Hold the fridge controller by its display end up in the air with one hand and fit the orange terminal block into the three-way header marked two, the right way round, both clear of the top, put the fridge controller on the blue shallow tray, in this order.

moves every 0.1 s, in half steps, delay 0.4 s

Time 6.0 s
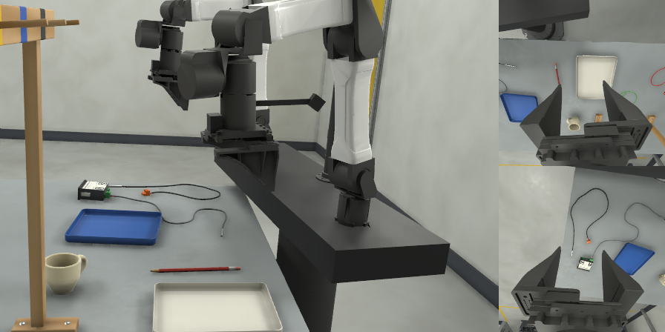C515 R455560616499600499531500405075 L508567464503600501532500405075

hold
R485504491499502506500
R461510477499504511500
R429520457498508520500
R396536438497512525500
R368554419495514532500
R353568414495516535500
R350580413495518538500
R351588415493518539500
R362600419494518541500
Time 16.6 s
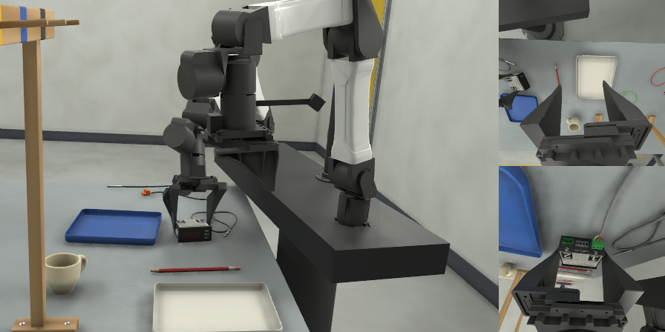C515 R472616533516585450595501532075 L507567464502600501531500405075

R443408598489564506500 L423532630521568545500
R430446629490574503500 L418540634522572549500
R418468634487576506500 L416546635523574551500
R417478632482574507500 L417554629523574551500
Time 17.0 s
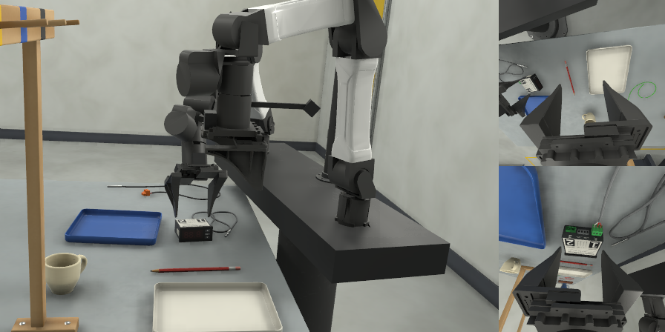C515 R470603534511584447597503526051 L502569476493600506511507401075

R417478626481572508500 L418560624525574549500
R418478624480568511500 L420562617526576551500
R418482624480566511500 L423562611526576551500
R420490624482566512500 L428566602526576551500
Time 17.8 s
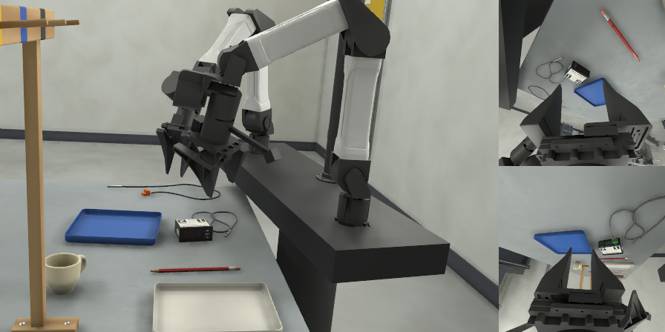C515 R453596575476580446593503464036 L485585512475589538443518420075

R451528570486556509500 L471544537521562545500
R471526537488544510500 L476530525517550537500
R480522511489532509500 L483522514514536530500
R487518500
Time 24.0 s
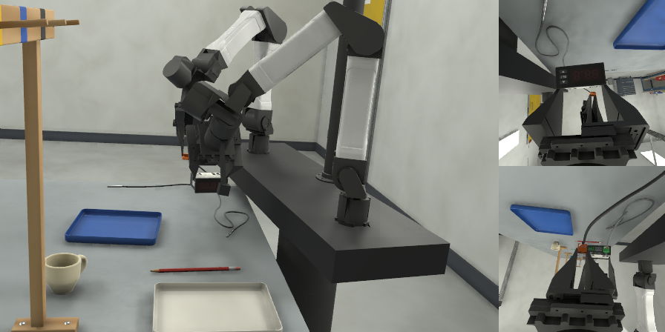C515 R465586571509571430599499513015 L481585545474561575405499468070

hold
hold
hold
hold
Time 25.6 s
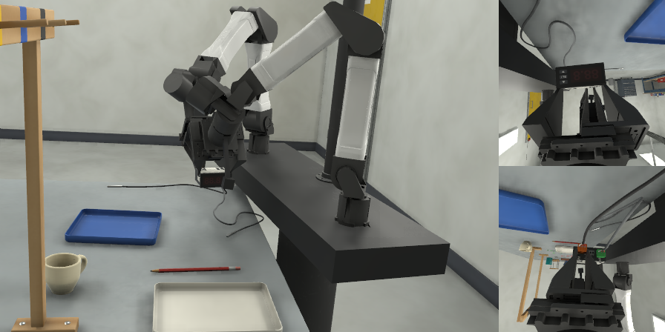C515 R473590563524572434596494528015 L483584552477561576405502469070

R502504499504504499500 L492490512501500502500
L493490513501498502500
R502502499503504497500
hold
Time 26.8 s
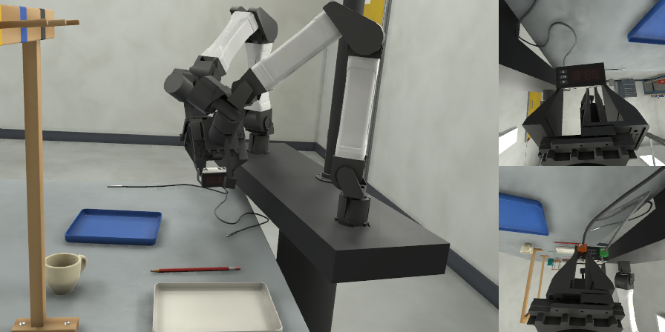C515 R473590563523572434596493526015 L484585553478562576405503469070

hold
R496504498503496507500
hold
hold
R500502497 L486490509
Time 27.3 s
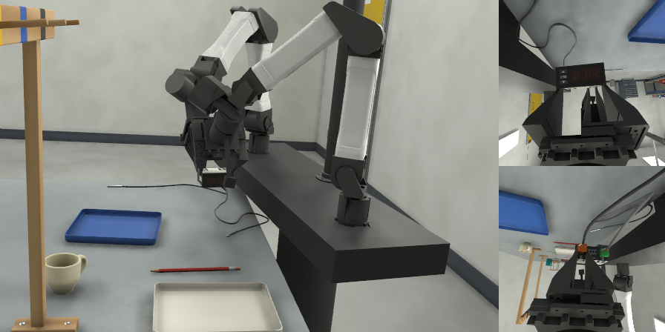C515 R473591563522573435596496529015 L484585554478563575404501470070

R505502496501496502500 L489490509499504508500
hold
R506502495 L489490509
R511502494503498500500 L490490510501502504500
R514500491503500497500 L494490515501500502500
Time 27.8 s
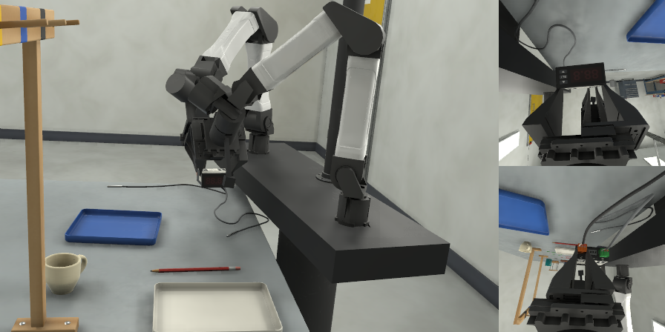C515 R473591563522573436596497529015 L483585553477563574404500470070

R516488479495498497500 L499484524507504502500
R516476466487496497500 L501476536512508506500
R515464452477492498500 L497466544518512509500
R516452438470488501500 L492456553521516514500
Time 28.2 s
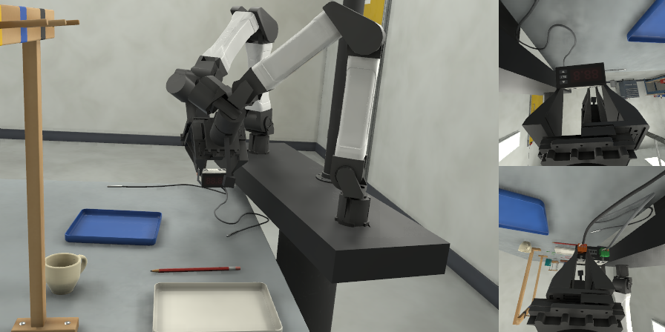C515 R474591563522573436595497530015 L484585554478563574404500471070

R516440425463484502500 L489444563528522519500
R519430412456480503500 L487434573532526523500
R522416400448476503500 L487422583536530528500
R526402389441472504500 L486412594541536531500
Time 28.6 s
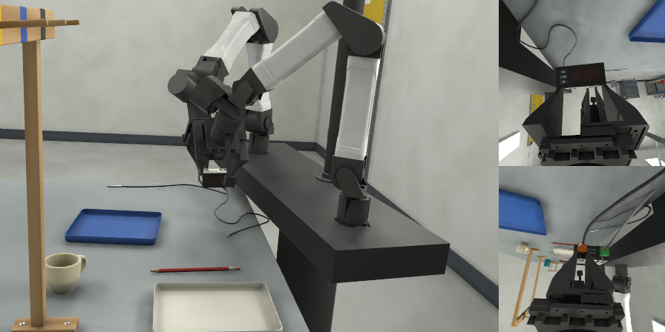C515 R475591563523573436595496530015 L484585555478563574404501471070

R530390378433468506500 L486400604545540536500
R534378367425464506500 L486388612550544539500
R539364355418460507500 L485378621554548544500
R544350345412456509500 L487366629559554547500
R547336336407452509500 L487354639563558552500
R552326329399448509500 L488344647567562557500
R552324326 L488342647567564557500
R553324328399446509500
R552324329
hold
R549328332401448511500 L488346644565562555500
R539344345411454511500 L481360629560554552500
R527366362421462510500 L477378611552546548500
R519390384434470510500 L476400594543538540500
R513414405447476507500 L478420577534530532500
R509438428461484506500 L483442558525522524500
R505460452474490503500 L487464539517514515500
R504482479488496502500 L494482518509506508500
R504498502500500500500 L498498501501500502500
R505502506502502499500 L499502498500500500500
L499502498
L499500498500500500500
L500500500
R504500505500500500500 L498500501498500501500
R493502508501500504500 L497502500498502504500
R486504511502500509500 L495502497495502507500
R483504511
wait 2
R490504510502502506500
hold
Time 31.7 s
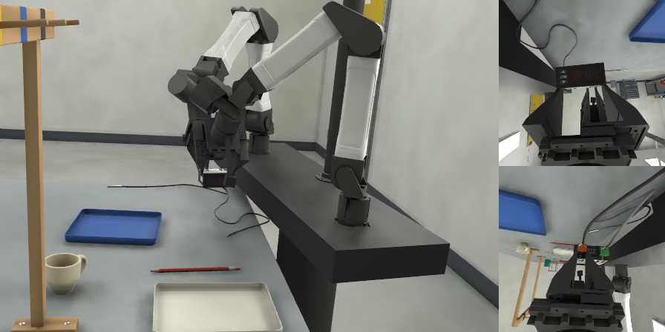C515 R474591563523574436595496529015 L484585554478564574404501471070

hold
R488502510 L498498501499504506500
R486504511502504506500
hold
hold
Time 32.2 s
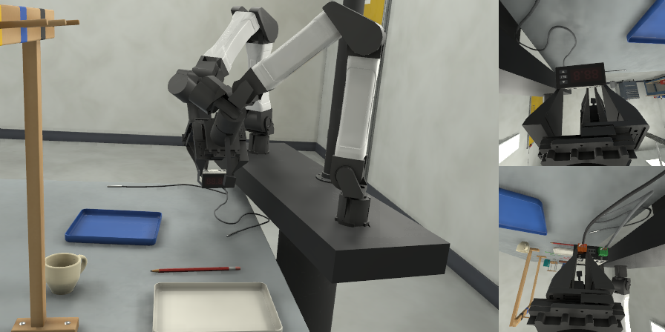C515 R473591563522574436595498530015 L484586554477564573404500471070

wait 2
R493502508501504502500 L503498503500502500500
R498500507503506500500 L505498506502500499500
R499500506502506499500 L506498508
R499500506503506497500 L508496509
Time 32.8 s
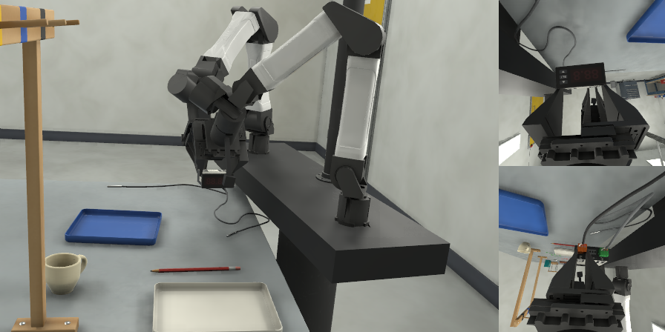C515 R473591564521575437596498529015 L484586554477564573404499471070

R508500504503504497500 L509496511
R516498497502500499500 L509494514502502499500
R520488481494496499500 L502486522505508503500
R519476464484494500500 L497474531510512510500
R518464449477490500500 L493464539517516515500
R517450435468486502500 L490452552521520519500
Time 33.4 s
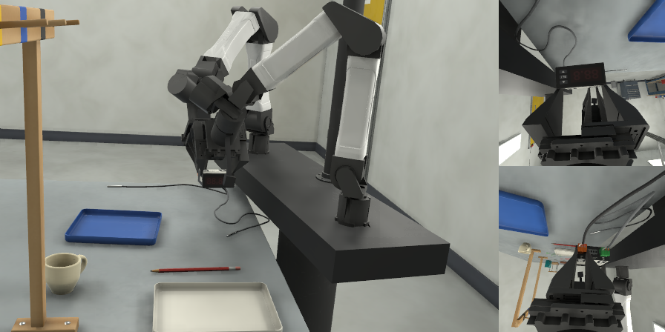C515 R474591563521574437596497529015 L484586555478564573404500472070

R517438419461482503500 L488442561526524523500
R520426404454478504500 L486432571531528526500
R523412391445476506500 L484420582535532531500
R525398379438472506500 L482410592542536536500
R529384368431468507500 L481400603546542540500
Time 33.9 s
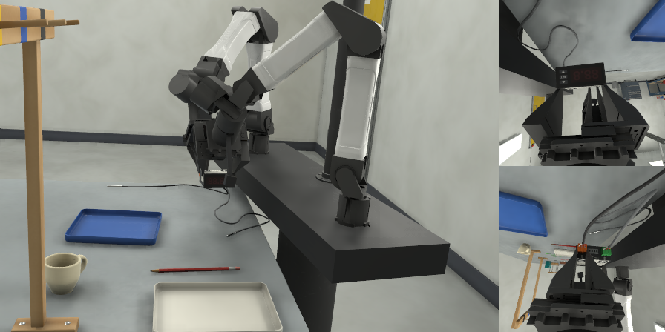C515 R475591563522574437596496529015 L485585555479564574404499473070

R530370357424462508500 L481388613551546544500
R536356347415458510500 L482376623555550548500
R541342335408454510500 L482364633560554552500
R547326326402450513500 L483354640564560556500
R550312318395446513500 L485342649568564558500
R500500500500500500500 L500500500500500500500
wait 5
R502498499499500498500 L497498503501500502500
R500500503502502499500 L499498498498500501500
R501502504
hold
hold
R495500504501500502500 L496498495500500503500
R490500503498498504500 L491496492499502506500
hold
R491500502
hold
hold
R491498502 L492496493500500503500
R490498503500500503500 L491496492501498502500
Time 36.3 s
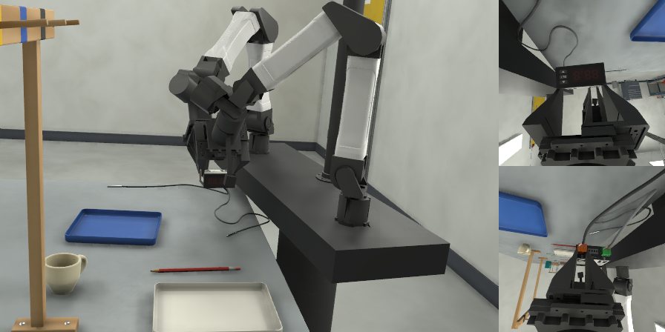C515 R474591563521575437596497528015 L484586554478565573404499472070

hold
L492496493
hold
hold
R502500499500498503500 L502496506502500499500
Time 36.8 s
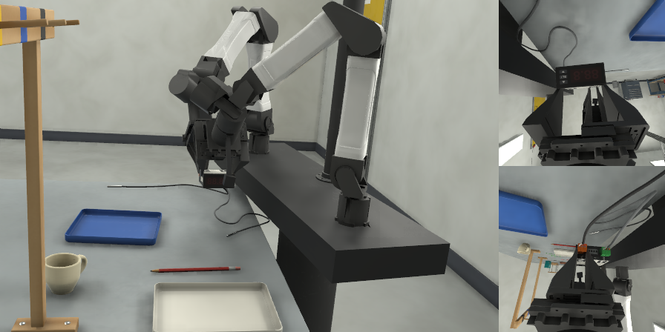C515 R474591563521575437596497529015 L484586554478565573404499472070

R510500497498494501500 L507496512503502497500
R512500496 L509496514502502496500
R512500496 L509496514
R515500496502498499500 L509496514503500495500
R518496493499500496500 L508494516
R518484478492498496500 L503482526510504500500
R516468459482496497500 L497470538515508506500
R515448436469490500500 L493454555521516514500
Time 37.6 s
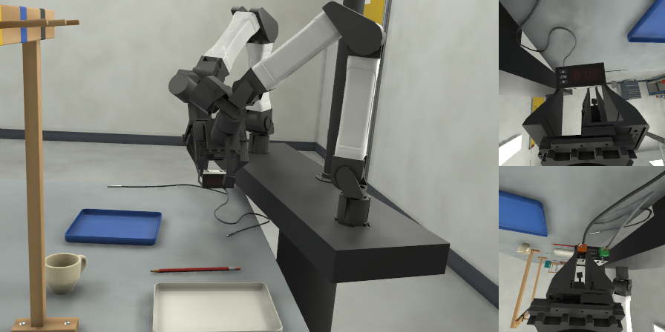C515 R474591563521575437595498530015 L484586554478565573404499472070

R517428414456482503500 L488438571529524520500
R523404391444476504500 L487422585537530527500
R528382369431470507500 L485406599545538533500
R534358351419464509500 L485388615553544540500
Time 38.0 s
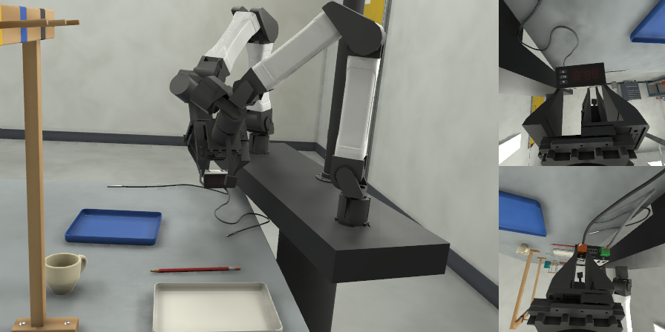C515 R475591563522575437596496529015 L485586555479565573404501472070

R538340335409458509500 L487372627558552546500
R540336334408456510500 L487370629561552546500
R540336334
hold
hold
R525364359422466509500 L482390608550542542500
R515390382435472509500 L477408589540534537500
R510406399444478507500 L478422577535530533500
R508420411451482506500 L479432566530524527500
R506434425460484504500 L481444556525520524500
R505446439467488504500 L483454545521516519500
R502460455476492502500 L485466535515512516500
R502472470483494501500 L489476524512508511500
R500484484490498500500 L490486513505504506500
R500494497497500500500 L493494503503500503500
R500496500499500498500 L494496502501500502500
hold
hold
R496494501498500501500 L490492500504502505500
R488494502497498503500 L489490499505504506500
L489488499506506508500
hold
R491494502497498503500
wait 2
R497494500499502498500 L498490507507502499500
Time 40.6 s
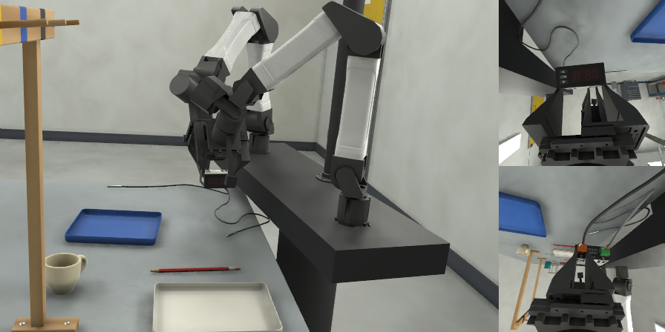C515 R474592564521575437596497528015 L484586554478565573404500471070

R500494500499504496500 L499488508507500497500
R500496500499506496500
R504494499 L499488508
R515492493497500493500 L505488516509502495500
R527488486494496489500 L511486527511504494500
R527476470487492493500 L510476538514508499500
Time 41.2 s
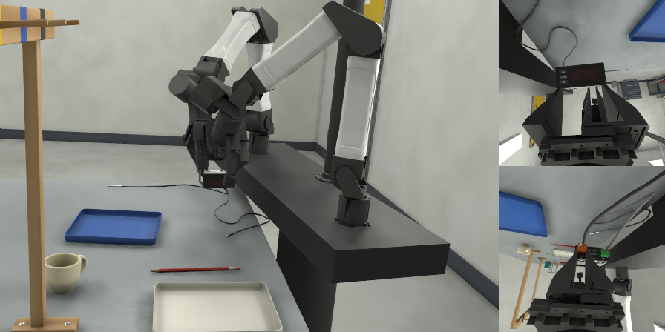C515 R474592564521575437596497528015 L484586554478564574404500472070

R523462453478490495500 L504464546521512504500
R521442431465484498500 L497448559527518511500
R521420406452478501500 L490432573535526521500
R526394383436472503500 L489412591544534529500
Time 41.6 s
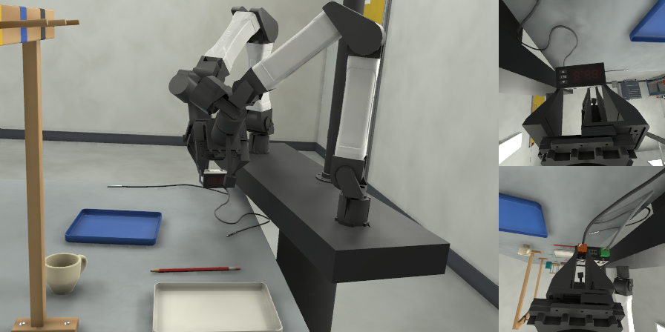C515 R475591563522575437596495528015 L485586555479564574404501472070

R530370362423466506500 L487392608550542536500
R538344343411458508500 L487372624559552545500
R541322328399452509500 L487356637564558551500
R542318327396450512500 L489352638566560552500
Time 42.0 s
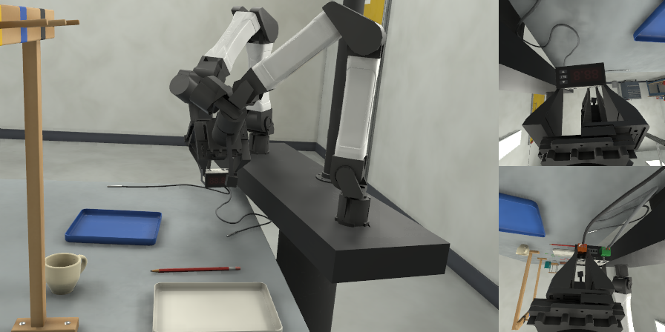C515 R476591563524574437596494529015 L485585556480563575404503472070

hold
hold
hold
R527348349412460512500 L483372619556550547500
R518372370424468511500 L479390604548542543500
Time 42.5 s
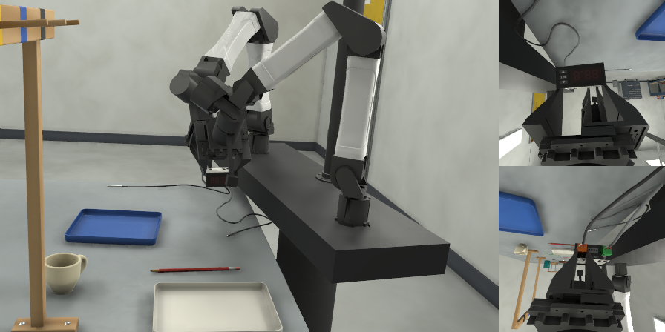C515 R477590562525572436595493530015 L486585557481562576404503474070

R514390383434472510500 L478402593543536540500
R511404396439476508500 L477414583539532535500
R508418408447480507500 L480424573534528532500
R505430421455484505500 L479436563529524526500
R505442434463486505500 L482446554525520521500
R504454448470490504500 L484456544519516518500
R503466462477492503500 L487466534514512514500
R503476475486496501500 L489478524510508510500
R502486490492498499500 L493486513505504506500
R504496505499500498500 L498496501501500502500
R505508519507504497500 L501504492496496498500
R505516532513506497500 L505512483492494493500
R506518533515506496500 L505514481491492492500
hold
hold
R508500507503500497500 L500498503498500501500
R508486488492498499517 L494486515505506506500
R507484484490496500500 L492484519506506508500
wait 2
R502484490492498499500 L489484512
R502484506493498498500 L480486498507504505500
R499484527496498498500 L464486481
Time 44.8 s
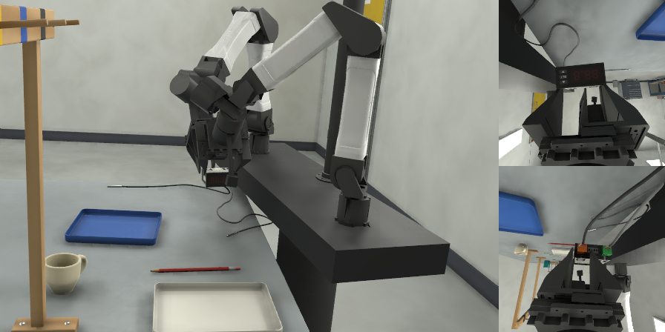C515 R477591563525573437595493529032 L486585556481563575404503473070

R496476549497498497500 L436484456505502503500
R490468573 L408482438
R489464591 L385478428505502506500
R492462602 L372478428503504507500
R491458597499494496500 L373484438505506506500
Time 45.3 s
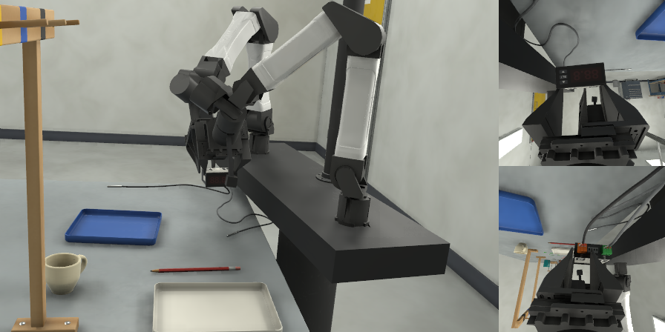C515 R476590563524573436595494529032 L485585554481563576404504472070

R489452591497492497500 L375492447505508503500
R492452579 L374502450505508503500
R498452564496490498500 L376512452507506502500
R500454544 L381532455507504502500
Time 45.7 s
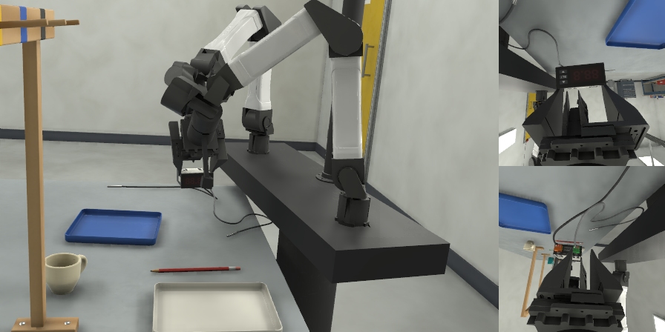C515 R470585573521572434596495526032 L466584542476562574405501468070

R501456527 L388550460507504502500
R503464516 L402574469505504503500
L420592477505504506500
L449600488504502505500
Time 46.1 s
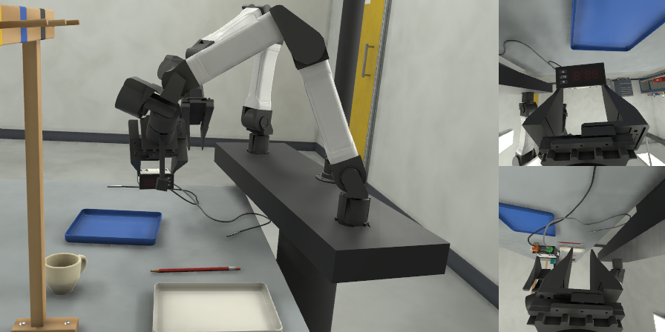C515 R467581585522573435596494526032 L445585533474562574405499468070

L472598494504500502500
L479576499
L483554498505498506500
L487542500
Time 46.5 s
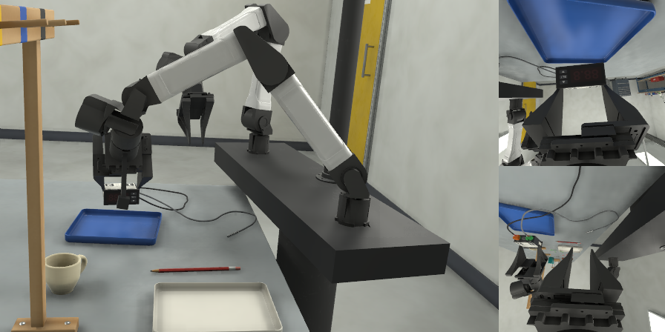C515 R468579588524573436596493528032 L431596528474562574405499467070

L493538501
L496534501
hold
L500522500
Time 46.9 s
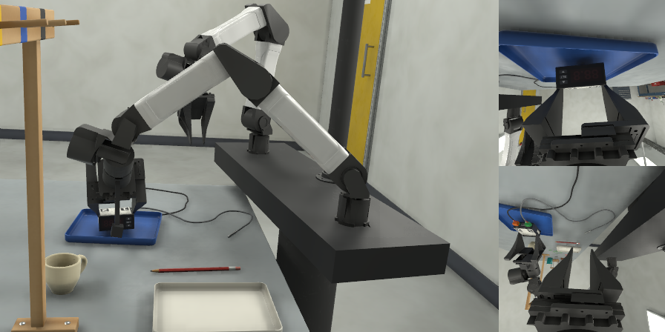C515 R468579589525573436595493529032 L430607527474562574406500467070

hold
L503520500506498498510
L503520500
L503520500505498496500
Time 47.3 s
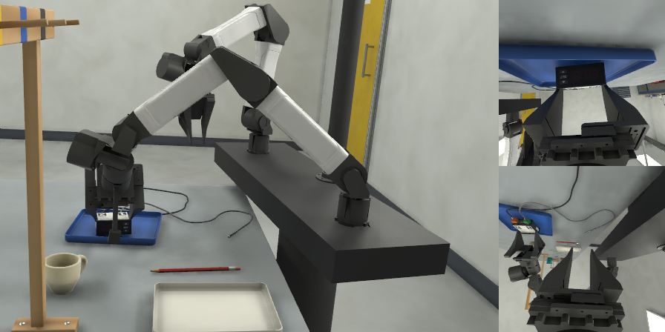C515 R468579589525573436595493529032 L429610527473562574406498467070

hold
L506516501
L498486501504500499500
L493450503504500505500
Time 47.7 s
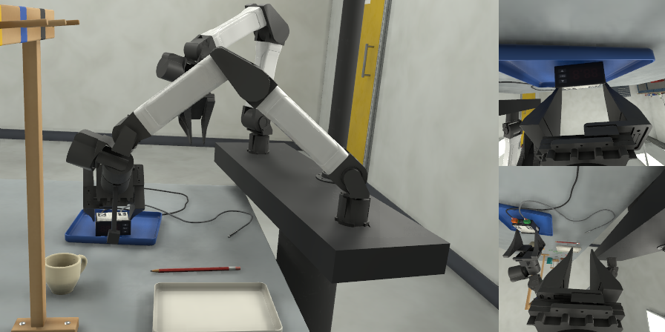C515 R468579589525573436595493529032 L428609527472561574406497467075

L488422504503502507500
L485394504503502510500
L487366503504502512500
L487344500
L494338492
L503346485505502509500
L511370476
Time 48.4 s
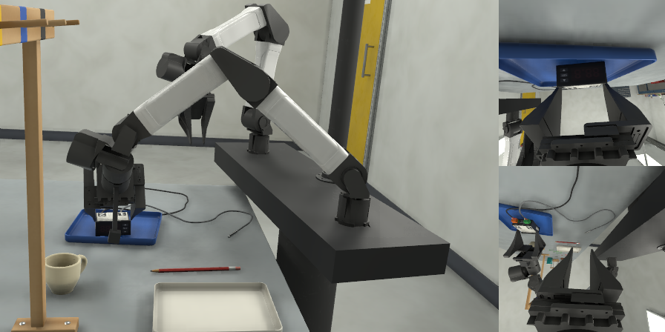C515 R468579589525572436595493529032 L429607528473562574406498467075

L520394471
L521418472
L522434480
L514444489
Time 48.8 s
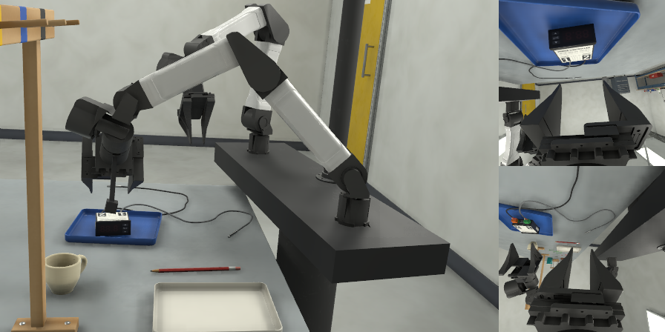C515 R468579589525572436595493529032 L427588527470560574406493467075

hold
hold
hold
hold
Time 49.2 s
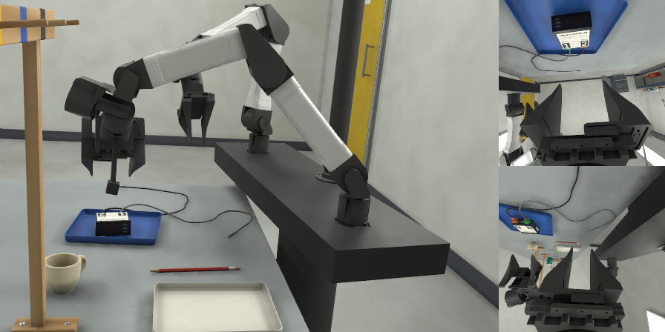C515 R468579589525572436595493529032 L429581523471560574406496467075

hold
hold
hold
hold
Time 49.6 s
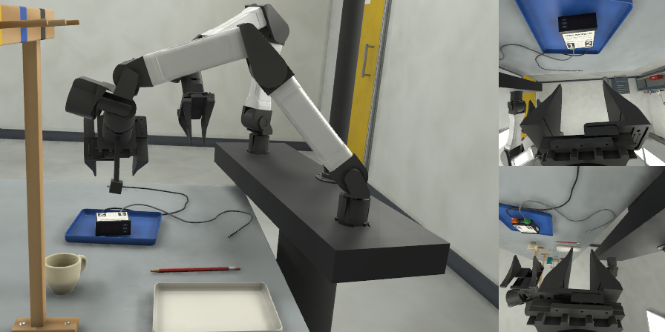C515 R468579589525572436595493529032 L431581523473561575406498467075

hold
hold
hold
hold
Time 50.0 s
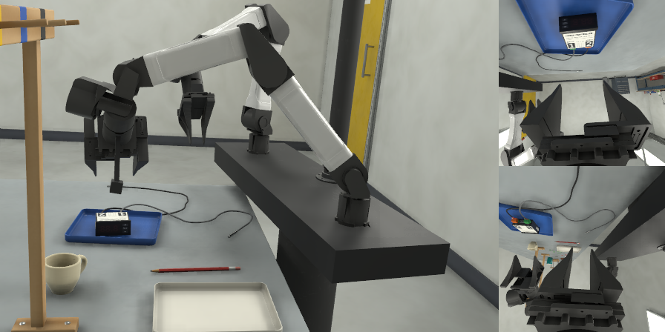C515 R468579589525572436595493529032 L431581523473561575406498467075

hold
hold
hold
hold
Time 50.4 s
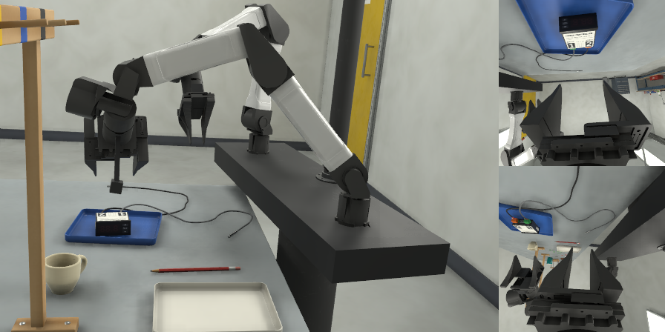C515 R468579589525572436595493529032 L431581523473561575406498467075

done
